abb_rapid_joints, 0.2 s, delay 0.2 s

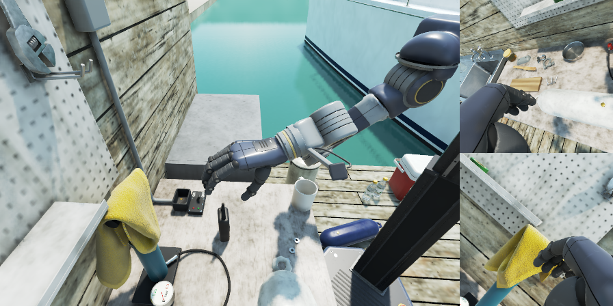R joints 34 50 -41 99 -8 -83 38, 626 -325 1228, 44 -25 -86, 75 -43 50, 71, tips 15 4 124, 21 90 125, 4 90 125, -13 90 122, -28 92 108. L joints 5 113 -57 78 68 -116 64, 473 -14 1407, 0 0 -100, -100 0 0, 96, tips 15 12 123, 21 -106 124, 4 -106 125, -13 -107 122, -28 -104 102. Torso joints 722. Camera 820 -91 1575, -50 -59 -63, -75 66 -1
T_ROB_R: MoveAbsJ [34.2,50.3,-40.7,98.9,-7.6,-83.1,38.2], vmax, fine, tool0;
T_ROB_R: g_MoveTo 70.7;
T_ROB_R: Set_thumb [14.7,4.1,124.3];
T_ROB_R: Set_index [20.9,89.8,125.2];
T_ROB_R: Set_middle [4.2,89.8,125.4];
T_ROB_R: Set_ring [-12.9,90.3,121.9];
T_ROB_R: Set_little [-28.1,91.8,107.9];
T_ROB_L: MoveAbsJ [5.1,112.8,-56.5,78.1,67.9,-115.5,64.4], vmax, fine, tool0;
T_ROB_L: g_MoveTo 96.0;
T_ROB_L: Set_thumb [15.0,12.0,123.1];
T_ROB_L: Set_index [21.1,-105.6,124.2];
T_ROB_L: Set_middle [4.0,-106.2,125.3];
T_ROB_L: Set_ring [-12.6,-106.9,121.5];
T_ROB_L: Set_little [-28.2,-104.4,102.2];
Set_torso [721.9];

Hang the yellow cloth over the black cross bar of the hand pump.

T_ROB_R: MoveAbsJ [32.8,52.9,-39.9,104.1,-6.5,-91.3,37.2], vmax, fine, tool0;
T_ROB_R: g_MoveTo 71.8;
T_ROB_R: Set_thumb [14.8,3.2,124.3];
T_ROB_R: Set_index [20.8,90.1,125.1];
T_ROB_R: Set_middle [4.3,90.5,125.4];
T_ROB_R: Set_ring [-12.9,90.9,121.8];
T_ROB_R: Set_little [-28.0,92.3,107.7];
T_ROB_L: MoveAbsJ [5.0,112.8,-56.6,78.0,67.9,-115.5,64.4], vmax, fine, tool0;
